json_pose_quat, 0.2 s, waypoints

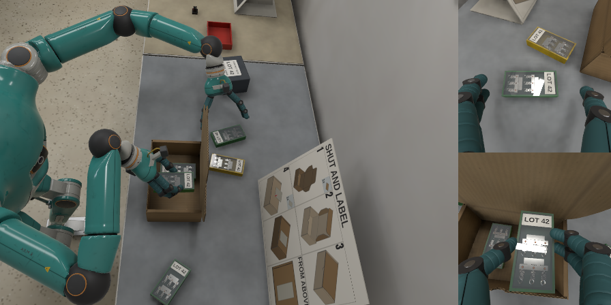R 548 -109 134, 67 1 -74, 16 -98 13, 46, tips 0 -32 145, 12 30 147, -12 32 147. L 703 150 71, 25 -61 -75, -94 -33 -5, 126, tips 0 75 145, 12 -74 146, -12 -74 146. Base. Camera 559 -571 1045, 13 52 -85, 99 -4 13
{"right": {"position": [0.548, -0.109, 0.134], "rotation": [0.030, 0.929, 0.098, 0.357], "gripper": 0.046, "thumb": [0.000, -0.032, 0.145], "index": [0.012, 0.030, 0.147], "middle": [-0.012, 0.032, 0.147]}, "left": {"position": [0.703, 0.150, 0.071], "rotation": [0.184, 0.756, -0.551, 0.302], "gripper": 0.126, "thumb": [0.000, 0.075, 0.145], "index": [0.012, -0.074, 0.146], "middle": [-0.012, -0.074, 0.146]}, "base": [0.000, 0.000, 0.000]}

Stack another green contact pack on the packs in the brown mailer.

{"right": {"position": [0.550, -0.100, 0.132], "rotation": [0.031, 0.929, 0.087, 0.359], "gripper": 0.031, "thumb": [0.000, -0.014, 0.140], "index": [0.012, 0.016, 0.143], "middle": [-0.012, 0.015, 0.143]}, "left": {"position": [0.712, 0.150, 0.067], "rotation": [0.184, 0.747, -0.563, 0.302]}}
